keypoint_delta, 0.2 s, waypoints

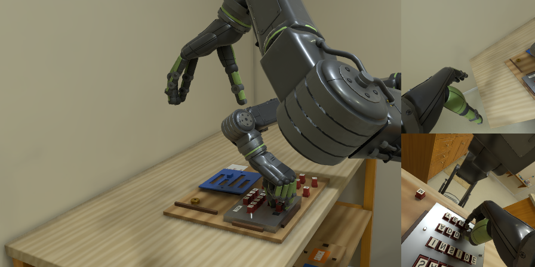R 171 468 965, -1 100 1, 83 1 -55, 8, tips 15 30 124, 16 61 125, 7 45 63, -10 42 56, -22 41 51. L 8 146 743, 0 100 0, 91 0 -41, 96, tips 15 12 123, 21 -106 124, 4 -106 125, -13 -107 122, -28 -104 102. Base. Camera 515, -1 27 96, 100 5 0

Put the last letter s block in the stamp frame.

R500500500496500503504500498t500499500i499502500m500499503r500499504l501498504 L500500500 B500500500
